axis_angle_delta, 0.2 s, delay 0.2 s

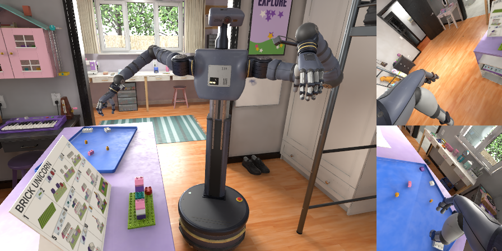R 143 -692 177, 0 1 -100, 72 -69 -1, 50, tips 15 14 125, 24 79 125, 6 80 125, -10 40 66, -22 39 59. L 526 309 442, 0 0 -100, -100 0 0, 96, tips 15 12 123, 21 -106 124, 4 -106 125, -13 -107 122, -28 -104 102. Base. Camera 1354 74 614, -91 -18 -36, -20 98 0

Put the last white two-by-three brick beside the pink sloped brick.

right position: -6.8 -5.6 -4.7; rotation: -0.19 -0.02 0.98 2.7; gripper: 5.0; thumb: 0.0 0.0 0.0; index: 0.0 0.0 0.0; middle: 0.0 0.0 0.0; ring: 0.0 0.0 0.0; little: 0.0 0.0 0.0
left position: 0.0 0.0 0.0
